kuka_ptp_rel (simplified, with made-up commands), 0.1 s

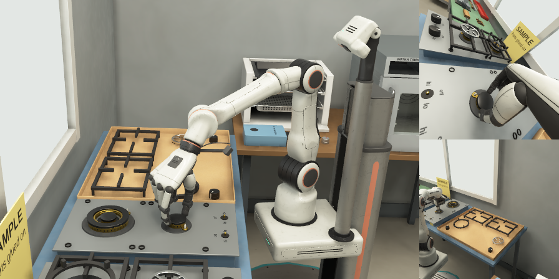R joints -24 -3 111 5 42 -37, 536 275 883, 1 0 -100, 76 64 1, 35, tips 21 24 177, 21 97 178, 9 64 89, -14 61 80, -31 59 72. Torso joints 289. Base. Camera 693 1607 1676, -17 -91 -38, -98 17 3

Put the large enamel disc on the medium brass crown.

PTP_REL {A1 0.04, A2 0.08, A3 0.01, A4 0.09, A5 -0.09, A6 -0.08}
GRIP(20.3)
SET_thumb({thumb_x -0.7, thumb_y -4.8, thumb_z 0.7})
SET_index({index_x -0.9, index_y 5.4, index_z 2.0})
